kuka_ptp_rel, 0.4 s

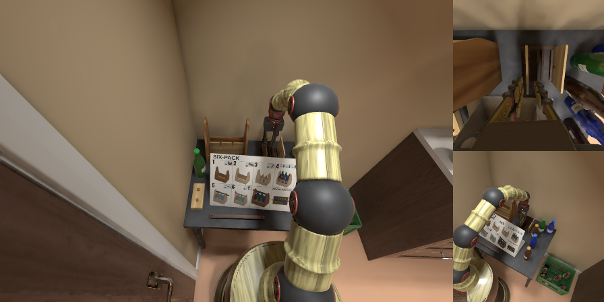R joints 15 37 24 71 0 47 -5, 694 -177 924, -1 0 -100, -17 -99 0, 26. Torso joints 280. Base. Camera 55 176 1764, 59 -11 -80, -18 -98 0

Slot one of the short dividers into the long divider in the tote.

PTP_REL {A1 -0.07, A2 0.57, A3 -0.10, A4 -0.42, A5 -0.04, A6 0.25, A7 0.46}
